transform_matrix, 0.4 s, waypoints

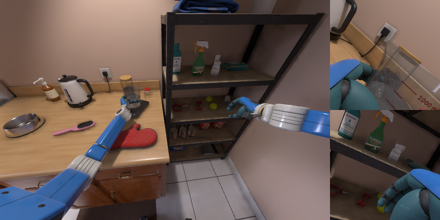R 567 -305 205, 40 25 -88, 91 -19 36, 25, tips 15 27 124, 21 67 125, 4 67 125. L 841 278 95, 88 -44 -18, -44 -90 0, 96, tips 13 14 121, 20 -105 123, 3 -101 126. Base. Camera 141 3 556, 78 3 -63, 4 -100 0
right matrix: 0.073 0.914 0.399 0.567 0.950 -0.185 0.251 -0.305 0.303 0.361 -0.882 0.205; gripper: 0.025; thumb: 0.015 0.027 0.124; index: 0.021 0.067 0.125; middle: 0.004 0.067 0.125
left matrix: 0.160 -0.442 0.882 0.841 -0.076 -0.897 -0.436 0.278 0.984 0.003 -0.177 0.095; gripper: 0.096; thumb: 0.013 0.014 0.121; index: 0.020 -0.105 0.123; middle: 0.003 -0.101 0.126
base: 0.000 0.000 0.000

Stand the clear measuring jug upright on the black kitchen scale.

right matrix: 0.079 0.915 0.396 0.566 0.945 -0.195 0.262 -0.306 0.317 0.354 -0.880 0.205; index: 0.021 0.067 0.126; middle: 0.004 0.066 0.125
left matrix: 0.159 -0.443 0.882 0.840 -0.076 -0.897 -0.436 0.277 0.984 0.002 -0.176 0.091; gripper: 0.088; thumb: 0.016 0.004 0.123; index: 0.019 -0.100 0.124; middle: 0.005 -0.086 0.126
